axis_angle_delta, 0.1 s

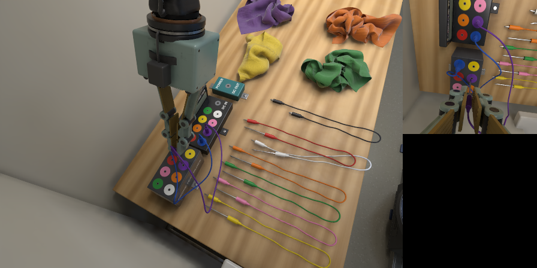R 1036 413 178, 0 40 -92, -100 0 0, 10. Base. Camera 825 555 615, 34 -36 -87, -87 -47 -14

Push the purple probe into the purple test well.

position: -0.1 0.0 0.0; rotation: -0.73 0.38 -0.57 0.1; gripper: 0.0
base: 0.0 0.0 0.0
